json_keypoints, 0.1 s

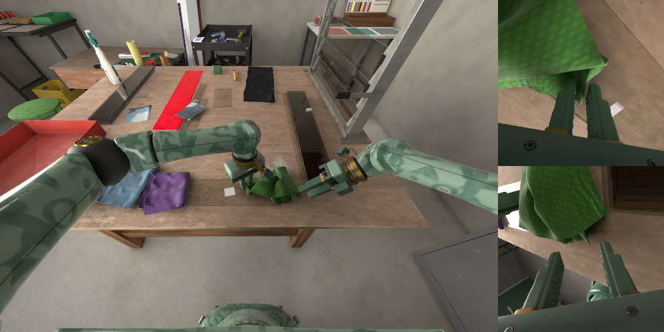R 453 -176 56, -2 70 -72, 5 -72 -70, 40. L 504 11 18, 1 -1 -100, -51 86 -1, 13. Base. Head 0 50. Camera 181 0 498, 64 0 -77, 0 -100 0
{"right": {"points": [454.6, -259.6, 142.1, 451.3, -154.8, 76.6, 454.1, -197.5, 35.2]}, "left": {"points": [502.8, 12.1, 138.3, 495.5, 25.4, 18.1, 512.4, -3.4, 18.5]}, "base": [0.0, 0.0, 0.000], "head": [0.002, 0.873]}

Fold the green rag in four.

{"right": {"points": [455.1, -259.6, 142.0, 451.8, -154.8, 76.5, 454.6, -197.5, 35.1]}, "left": {"points": [501.3, 15.8, 133.8, 494.7, 28.8, 13.7, 510.1, 2.6, 13.8]}, "base": [0.0, 0.1, 0.000]}
